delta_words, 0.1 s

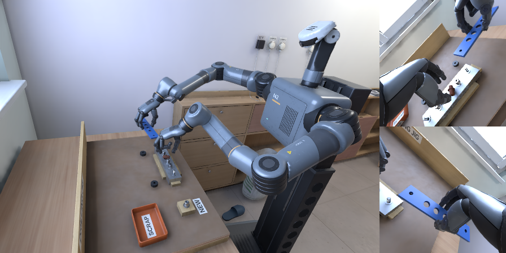R -157 501 933, -1 100 -1, -87 -1 -49, 36, tips 17 20 123, 26 73 125, 6 73 125, -14 42 56. L -38 515 758, -4 100 -1, 100 4 9, 39, tips 16 -19 124, 26 -75 125, 6 -74 125, -13 -40 66. Base. Camera 637, 5 46 89, 99 -12 0

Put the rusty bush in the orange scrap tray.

R up 1 close 15t501515497i499493498m500494498r500500501 L down 4 away 3 tipaway 1 cw 6 open 1t500501500i500499500m500500500r500500499 B500500500
